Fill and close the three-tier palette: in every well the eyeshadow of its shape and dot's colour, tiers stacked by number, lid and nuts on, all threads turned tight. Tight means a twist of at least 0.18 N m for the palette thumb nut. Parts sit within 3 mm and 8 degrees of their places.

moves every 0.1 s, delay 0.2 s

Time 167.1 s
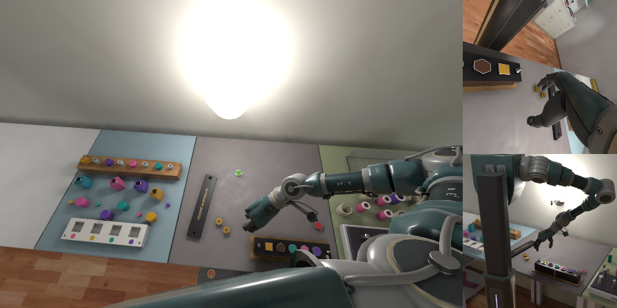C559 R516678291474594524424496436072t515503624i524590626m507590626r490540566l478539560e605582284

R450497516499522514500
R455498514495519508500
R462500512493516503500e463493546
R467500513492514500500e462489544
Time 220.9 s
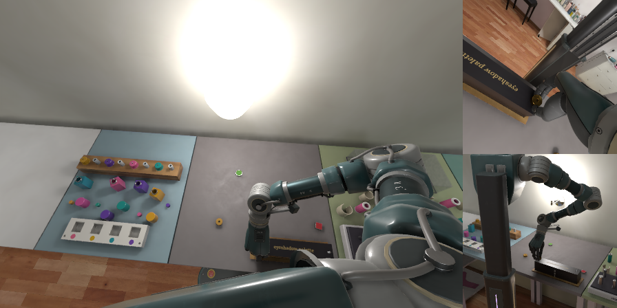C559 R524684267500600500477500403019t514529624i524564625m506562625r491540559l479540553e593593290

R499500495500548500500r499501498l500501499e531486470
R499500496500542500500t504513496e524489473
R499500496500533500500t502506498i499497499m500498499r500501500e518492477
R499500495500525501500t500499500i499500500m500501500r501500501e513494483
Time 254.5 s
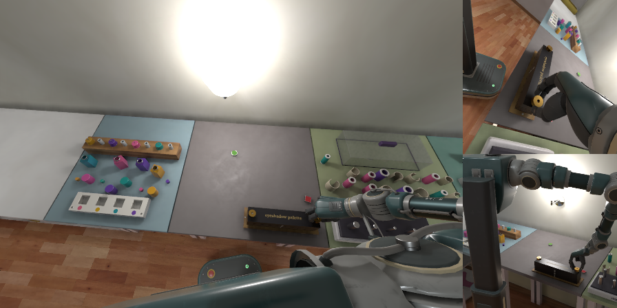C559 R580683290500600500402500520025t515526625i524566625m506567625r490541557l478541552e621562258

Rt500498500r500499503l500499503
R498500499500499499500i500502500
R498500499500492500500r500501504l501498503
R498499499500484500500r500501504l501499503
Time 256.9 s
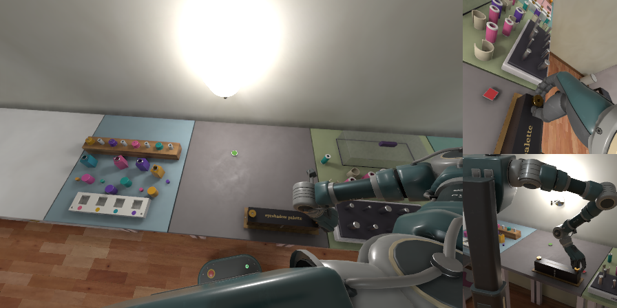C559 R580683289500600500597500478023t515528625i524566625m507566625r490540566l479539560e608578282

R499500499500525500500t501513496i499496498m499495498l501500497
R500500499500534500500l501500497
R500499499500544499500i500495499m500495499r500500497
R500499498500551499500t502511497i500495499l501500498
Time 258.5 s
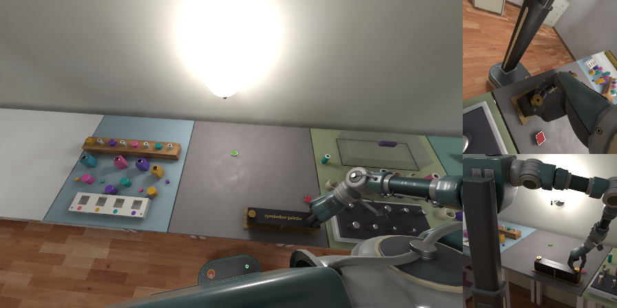C559 R579683290500600500405500468019t514529624i523565625m506563624r490542556l478541551e619566263

R497500498501531500500t501504499i500499500m500499500r500499500
R497499497500522500500t501500500i500501500m500501500l500499501
R497499497500512500500t501499500i500502500m500502500r500499500
R498499497500505500500t502499500i500503500m500503500
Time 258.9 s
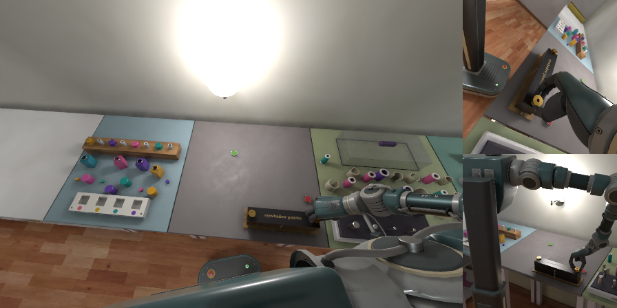C559 R579683290500600500401500515021t513527624i523564625m506563624r490542556l478542551e621562258

Rt502499500i500504500m500503500
Rt502498500m500503500
hold
hold
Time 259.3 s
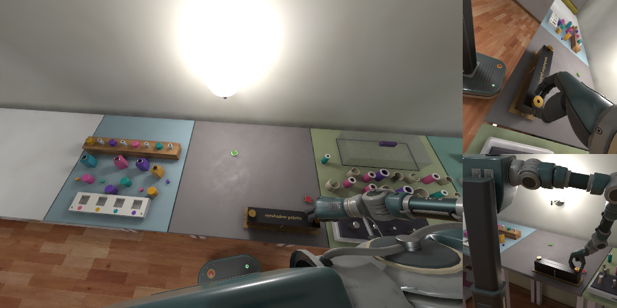C559 R579683290500600500402500519028t514525624i523568625m506566624r490541556l478541552e621562258

R499500499500493500500
R499500499500484500500
R499500500500474500500
R500499500500466500500
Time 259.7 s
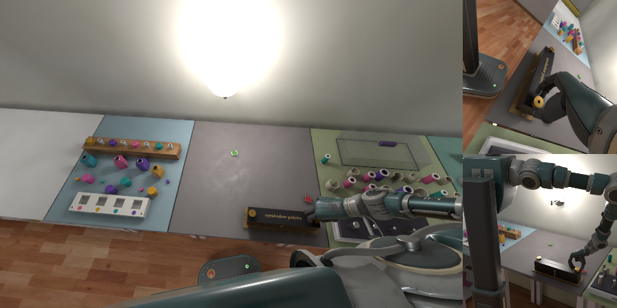C559 R579683290500600500400500509030t515524624i523569625m506567624r490541556l478541552e621563259

R499499500500456500500m500502500r500499502l501500501
R500499499500449500500i500501501m500502501r500498503l500500503e491515521
R499500499499446500500t500499500m500502501r500499506l501499503
R499500500499445500500l500499502
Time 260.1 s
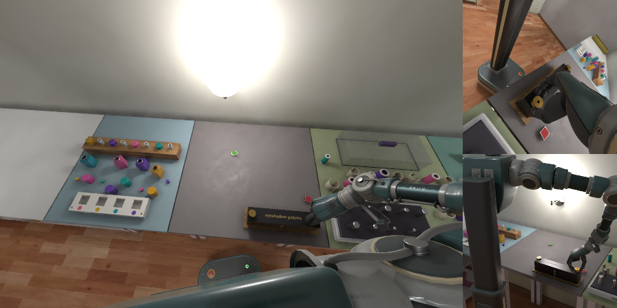C559 R579683289500600501412500452031t515523624i523569625m506569624r490540558l478541553e618568264

R499500499499445500500m500501500l500500502
R500499499500445500500r500501503l500500502
R499499499500445500500i500501500r500500502e487510522
R499500499499445500500r500500502l500500502
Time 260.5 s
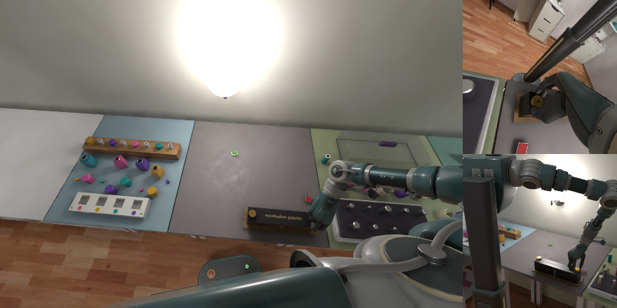C559 R580683289500600500471500404032t515523624i523570626m506570625r490540563l478540556e614573273

R498500500499444500500r500500502
R498500499499444500500l501499503
R498499498499445500500
R498499498500446501500
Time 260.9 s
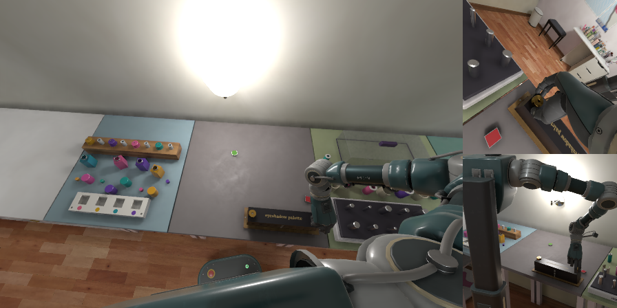C559 R580683289500600500547500412033t515523624i523571626m506570625r490540566l478540558e609577280

R498500499500452501500
R499500498500460500500t500502500i500496499m500498500e498500503
R499500499500470499500t500508500i500494499m500492500
R498499499500479500500t500510500i500495500m500490500
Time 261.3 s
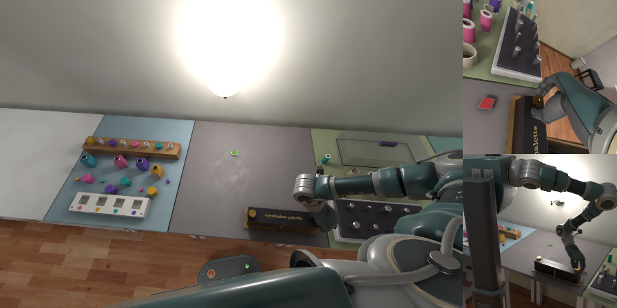C559 R580683289500600500592500461032t515523624i523570625m506570625r490540566l479539560e608578282

R498499499500495500500t500504500i500497500m500495500
R500500498500511500500t500498500i500497501m500501500
R500500499500525500500i500495500
R500500499500535499500t500502500i501500500m500498500
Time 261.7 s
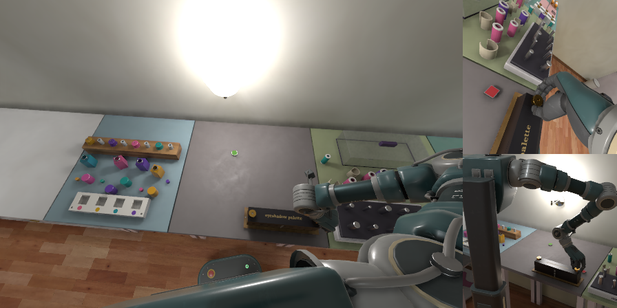C559 R580683289500600500596500472023t515527625i523565625m506565626r490540566l479539560e608578282

R499500499501544499500t501508499i500499499m500496499r500500499l500500499
R499500498501551500500t501512497i499497498m500493498r500500497l500500497
R499499498500554500500t501513497i499494498m500493497
R499499498500555500500t502512497r500500497l501500497e508492491
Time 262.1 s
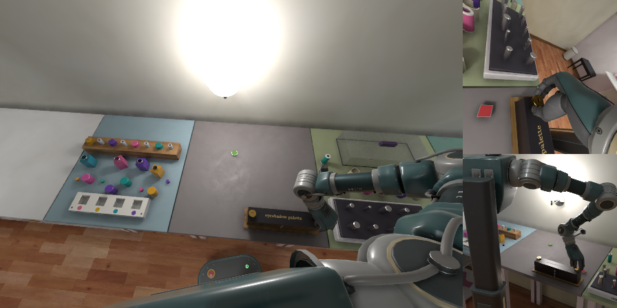C559 R580683289500600500564500423021t514529624i524565625m506564626r490540565l479539559e609578280

R499499498500555500500t502513496i499494498m500493497r500500497l501501498
R499499498500555500500t502514496i498494498l501501498
R499499497500555500500r500500497l500500498
R498499497501555500500l500500498
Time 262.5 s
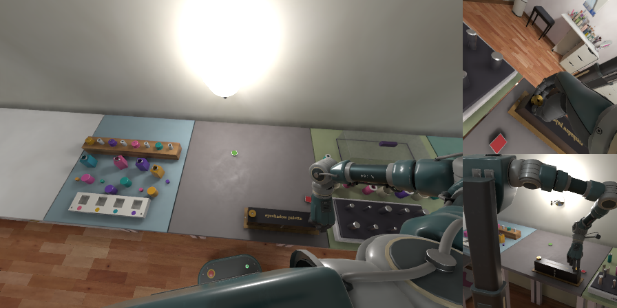C559 R580683289500600500491500400019t514529624i524564625m506563625r491540561l479540555e612575275

R498498497501554500500m500494498r499500497l500500498
R498498497500554500500
R498499498500555500500t503514496r500501498l500501498
R497499498501554500500
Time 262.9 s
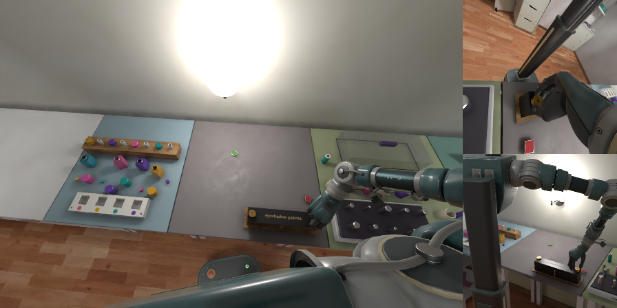C559 R579683289500600500423500436020t514529624i523564625m506563625r490540558l479540553e617570267

R497499498501548500500
R497499498501540500500t502511497i500495499m500496498
R497499498500530500500t501504499i500499499m500499499
R497499497500521500500t500499500i500501500m500501500
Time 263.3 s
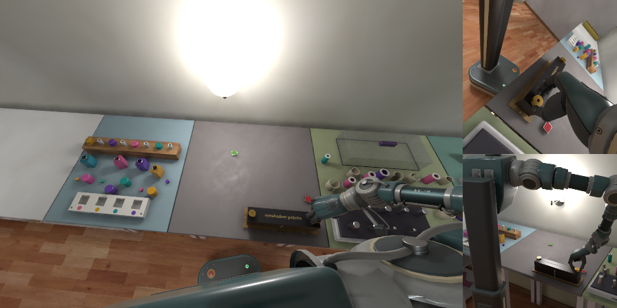C559 R579683290500600500400500493020t514528624i523564625m506563625r491541557l479541552e620565261

R497499497500511500500t500499500i499502500m500501500
R498499498501504500500t501499500i500503500m500502500
Rt501498500i500503500m500503500
Rt501496500i500505500m500506500r500499502l500499502
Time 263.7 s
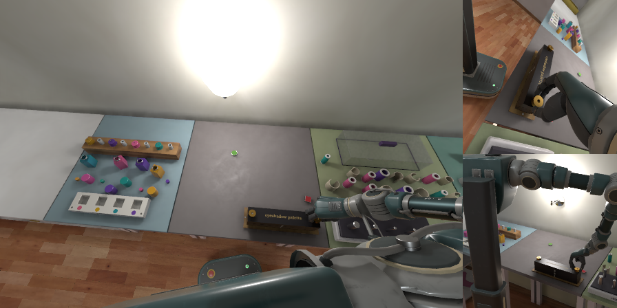C559 R580683290500600500402500520024t513526624i523566625m506565625r491541557l479541552e621562258

Rt501496500i500503501r500499504
R499499499500498500500t501498500l500499505
R498499499500492500500i500501500r499501505l500499503
R498499499500485500500r499501504
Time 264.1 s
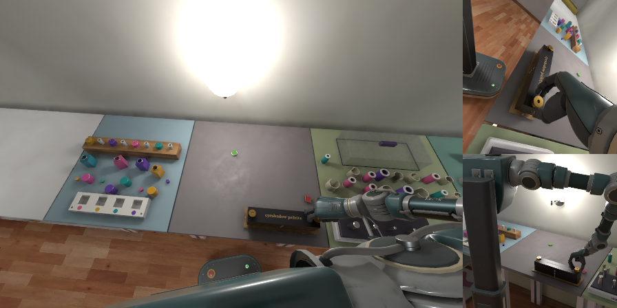C559 R579683290500600500402500519033t514522624i523570625m506570625r491540561l478540554e621562258

R498499499500475500500i500501500l500500502
R500499499500466500500r500500502l500500503
R500499499499456500500l501500502e493513518
R500500499499449500500r500499501l501500502
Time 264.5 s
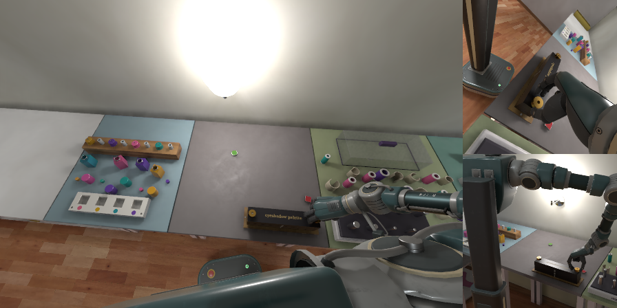C559 R579683290500600501401500486033t515522624i523571625m506570625r490541565l478539557e620564260

R499499500500446500500
R500500499499445500500r500500501
R499499499499445500500
R499500499499445500500
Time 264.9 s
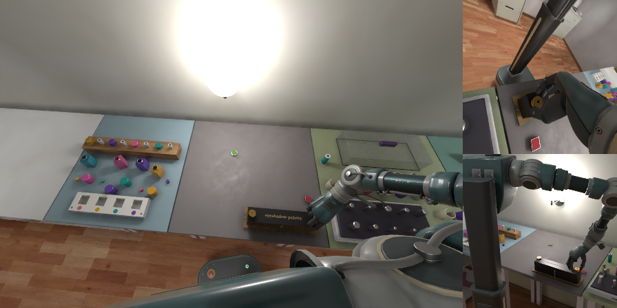C559 R579683289500600500436500423033t515522624i523571625m506570625r490540566l479539559e616570269

R499499499500445500500
R499500499500445500500e488508519
R498500499499445501500
R498499499499445500500
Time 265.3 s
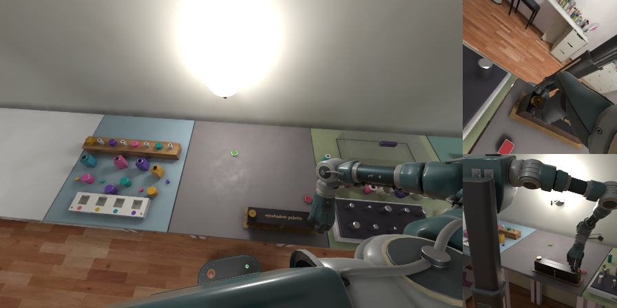C559 R580683289500600501509501400033t515522624i523571625m506570625r490540566l479539559e612575276

R498499499499445500500
R498500499500446500500
R498500499500452500500
R498500498500459500500t500503500i500497500m500498500
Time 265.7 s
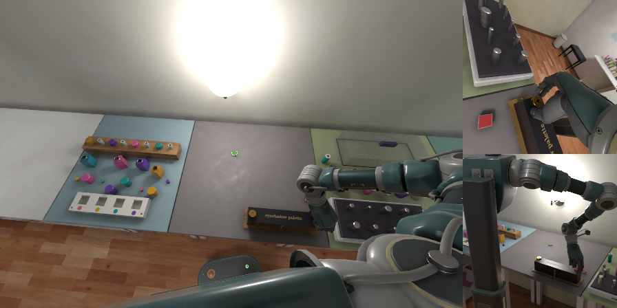C559 R580683289500600500576500435033t515522624i523571625m506570625r490540566l479539559e608578281

R499499499500469500500t500509500i500492500m500492500
R499499499500480500500t500502500i500499500m500499500e500498501
R499500499500496500500t501507499i500497499m500497499r500500499l500500499
R499500499500511500500t500499500i500496500m500497500l500499500
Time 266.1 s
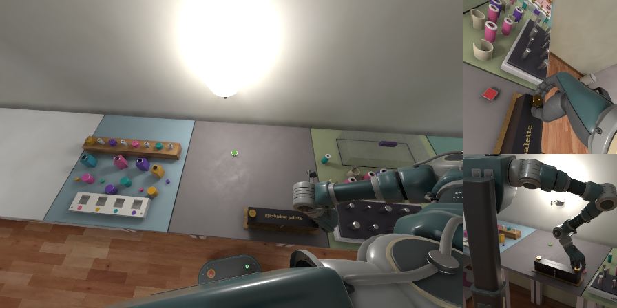C559 R580683289500600500597500476023t515527625i523566625m506566625r490540566l479539559e608578281

R499500499500525500500i500496500r500499500
R500500499500535500500i500502500m500496500r500500501l500500501
R500500498500544500500t501506499i500500499m500500499
R499499498501551499500t501511497i499497499m500497498r500501498l500501498
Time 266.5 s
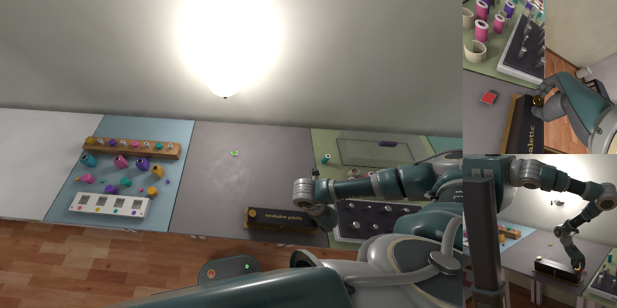C559 R580683289500600500586500449023t514526625i524565625m506564626r490540566l479539560e608578281

R499499499501554499500t502516496i499493499m500495498r500500497l501500497
R500499498500555500500m500494498l501500497e508492491
R500499498500555500500i499493498r500500497l501501497
R500499498500555500500r500500497l501500497
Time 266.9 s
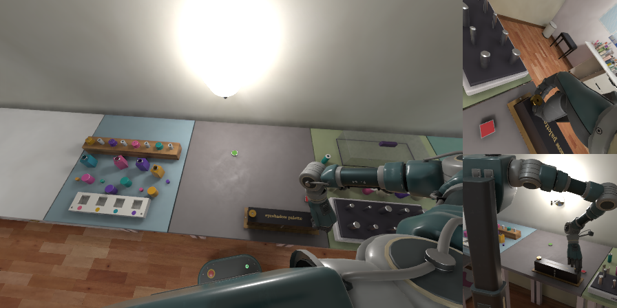C559 R580683289500600500529500404019t513529624i523564625m506563624r490540564l479539557e610576278

R500499497500555500500l500500498
R500499497501555499500r500500497l500500498
R499499497501555499500
R499499497500555500500r500501497l500501498
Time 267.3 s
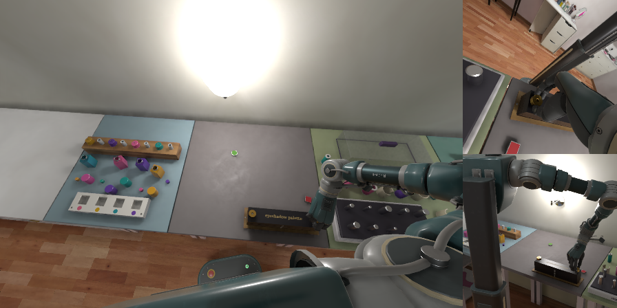C559 R579683289500600500454500411019t513529624i523564625m506562624r490540561l479540554e615572271

R499499496500555500500
R498499497501554500500t505514496r500501498l500501498
R498499497501548500500
R498499497500540500500t504511497i500496499m500498499
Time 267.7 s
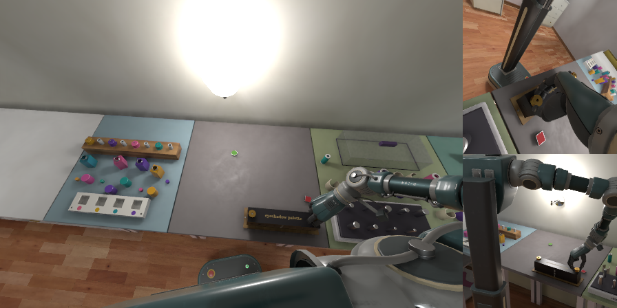C559 R579683290500600500405500469019t513529624i523564625m506562624r490541558l479541552e619566262

R497499497500531500500t501504500i500498500m500499500l500500501
R497500497500522500500t499500500i500501500m500501500r500500501
R497500496500512500500t500499500i500502500m500501500
Rt501499500i500503500m500502500
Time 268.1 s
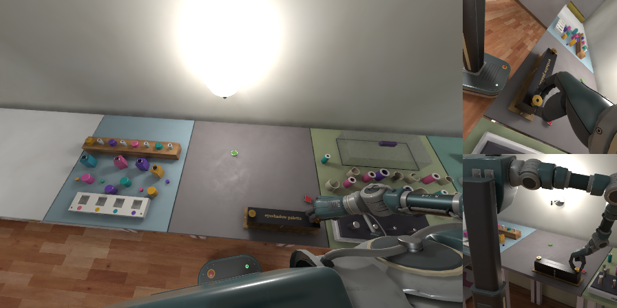C559 R579683290500600500401500516021t512527625i524564625m506562624r490541557l478541552e621562258

R498499497t502498500i500503500m500503500
Rt502497499i500504500m500506500r500500501l500499501
Rt503497499i500504500r500500502l501499504
Rt503498500m500504501
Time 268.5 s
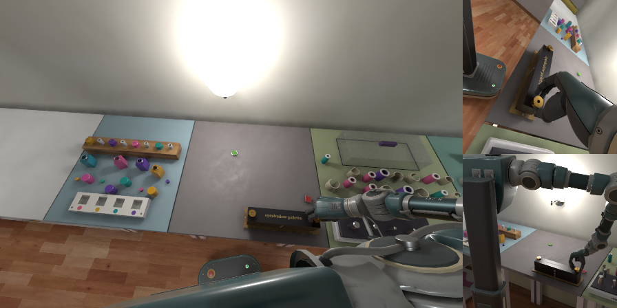C559 R579683290500600500402500520027t512524624i524567625m507566624r490541558l478541553e621562258

R499500499501499500500m500502501r500500502l500500503
R499500499501492500500r500500502l500500503
R499499499500484500500t500501500m500501500l500500502
R499499499500475500500r500500502
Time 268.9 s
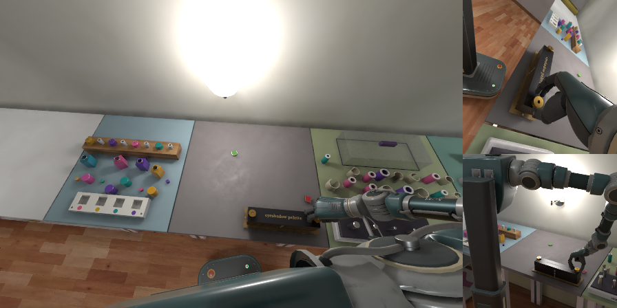C559 R579683289500600500401500516033t515522624i524570625m507570625r490541561l478540557e621562258

R500499499500466500500r499500502l500500501
R499500499499457500500
R499500500499450500500r500500502e490516523
R499500500500446500500r500500502l501499501
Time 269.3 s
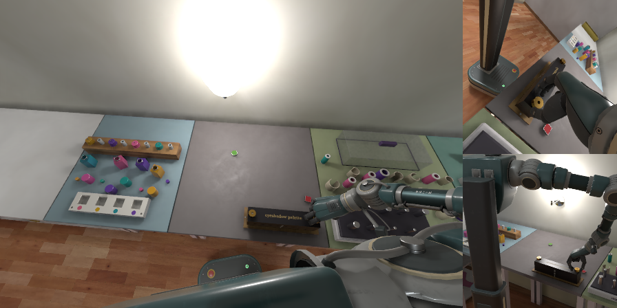C559 R579683289500600500405500470033t515523624i524570625m507571625r490541563l478540559e620566262

R500499500500445500500
R500499498499445500500r500499501
R499499499499445500500r500499501
R499500499499445500500
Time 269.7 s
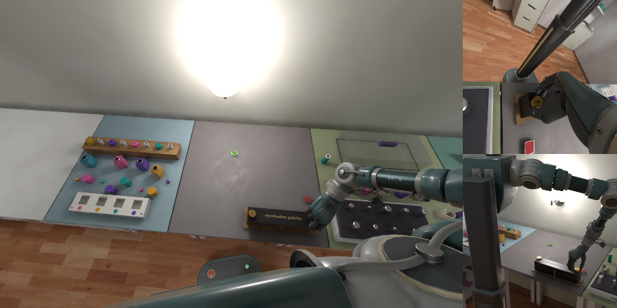C559 R580683289500600500452500412033t515523624i524570625m507571625r490541565l479539560e615572271

R499500499500445500500
R498499499500445500500
R498499499499445500500e490506515
R498500498499445500500
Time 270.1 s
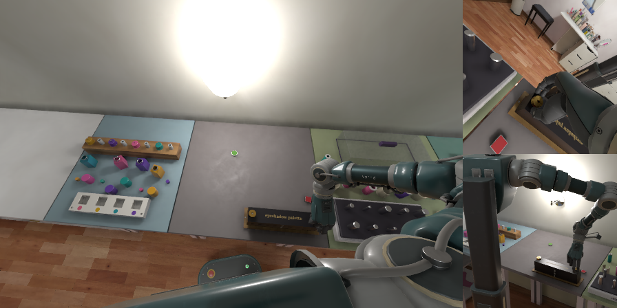C559 R580683289500600501518501402033t515523624i524570625m507571625r490540566l479539560e612576276

R498500499499446500500
R498500499500452500500
R499499499500460500500t500502500i500498500m500497500
R499499498500469500500t500508500i500493500m500492500
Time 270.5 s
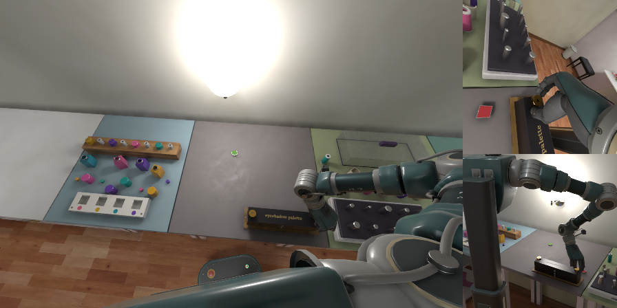C559 R580683289500600500586500448033t515523624i524570625m507571625r490540566l479539560e608578281

R499500499500479500500t500501500i500500501m500499500
R499500499500496500500t500506499i500498500m500498499r500500499l500500499
R499500499500512500500t501510497i499497499m500497498r500500497l500500497
R499500499501525500500t501515496i499492498m499493498l501500497
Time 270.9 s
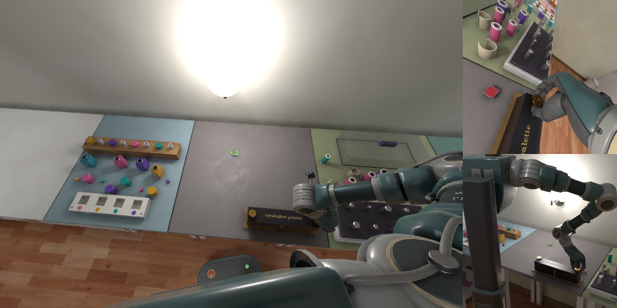C559 R580683289500600500597500476026t515526624i524568626m507567625r490540566l479539560e608578281

R500500499501534499500r500500497e500498501
R501499498500544499500r500500497l501501497
R500499498500551500500
R500499497500555500500r500500497
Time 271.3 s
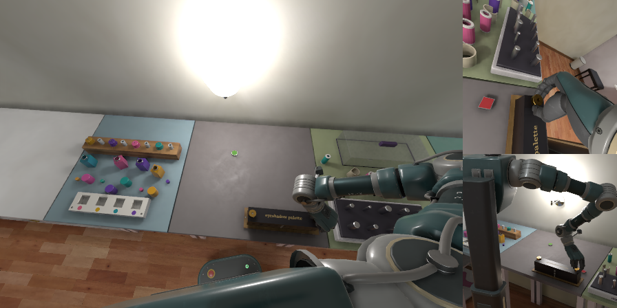C559 R580684289500600500577500436020t514529624i523565625m506564624r490540562l479539556e608578281

R500499497500555500500t503513497r500501497l500500498
R500499497500555500500
R500500497500556499500r500501498l500500498
R499500497500556499500e511489484
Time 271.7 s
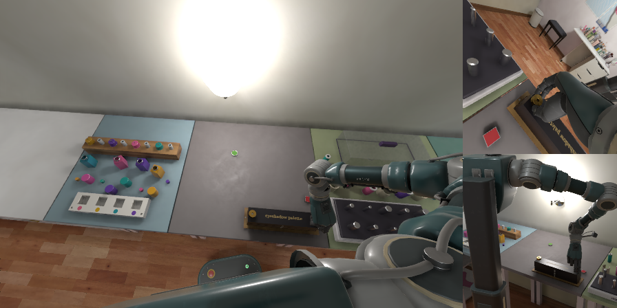C559 R580683289500600500511500401020t514529624i523565625m506564624r490540559l479540553e611576276

R499499496501555500500i499496499r500501498l500501498
R499499496501555500500
R498500496500555500500
R498500497500555500500r499501499l500501499
